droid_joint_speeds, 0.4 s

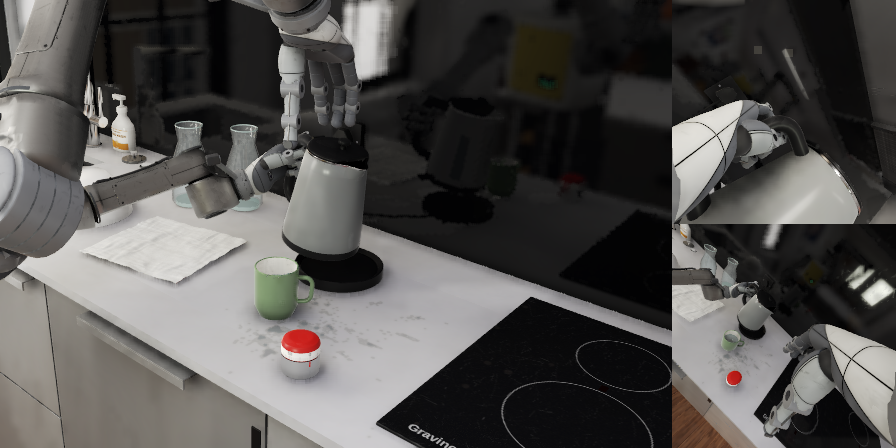R joints 143 15 92 115 -107 -96 -101, 333 -455 432, 0 0 -100, 100 0 0, 104, tips 9 -10 133, 25 112 135, 7 113 135, -11 113 131. L joints 61 -4 -15 47 138 -22 -28, 801 -241 232, 0 -97 23, -95 -7 -29, 0, tips 24 -78 123, 25 -78 97, 6 -46 71, -13 -42 62. Torso joints 742. Camera -430 -835 661, 84 37 -39, 42 -91 5

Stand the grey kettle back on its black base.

[0.00, 0.00, 0.00, 0.00, 0.00, 0.00, 0.00, 0.00, 0.000, 0.000, 0.000, 0.000, 0.000, 0.000, 0.000, 0.000, 0.000, 0.000, 0.000, 0.000, 0.15, -0.25, 0.64, -0.58, -0.09, -0.42, -0.36, 1.00, 0.000, 0.000, 0.000, 0.000, 0.000, 0.000, 0.001, 0.001, -0.003, 0.000, 0.000, 0.000, 0.001]
